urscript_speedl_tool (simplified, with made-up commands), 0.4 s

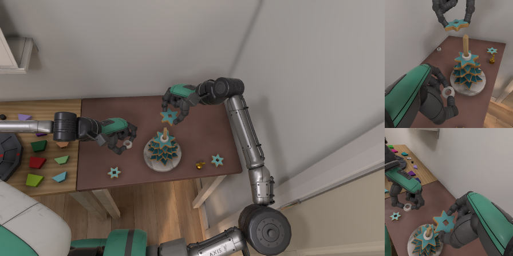R 29 620 400, -26 94 -23, -65 0 76, 24, tips 15 18 124, 15 70 125, 7 45 65, -10 42 58, -21 41 53. L -94 724 334, 35 91 -21, -52 0 -86, 10, tips 18 -29 107, 18 -63 108, 7 -45 62, -10 -42 56, -22 -42 51. Base. Camera 1667, 13 86 50, 99 -15 0

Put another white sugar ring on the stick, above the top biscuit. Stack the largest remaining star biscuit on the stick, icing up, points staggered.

right: speedl(in_tool([0.044, -0.031, 0.021, 0.00, 0.00, 0.00]), a=5)
right: rq_move(232)
right: set_thumb([0.000, 0.000, 0.000])
right: set_index([0.000, 0.000, 0.000])
right: set_middle([0.000, 0.000, 0.000])
right: set_ring([0.000, 0.000, 0.000])
right: set_little([0.000, 0.000, 0.000])
left: speedl(in_tool([0.000, -0.001, -0.002, 0.00, 0.00, 0.00]), a=5)
left: rq_move(255)
left: set_thumb([-0.003, -0.001, -0.003])
left: set_index([0.000, 0.000, 0.000])
left: set_middle([0.000, 0.000, 0.000])
left: set_ring([0.000, 0.000, 0.000])
left: set_little([0.000, 0.000, 0.000])
set_base([0.000, 0.000, 0.000])
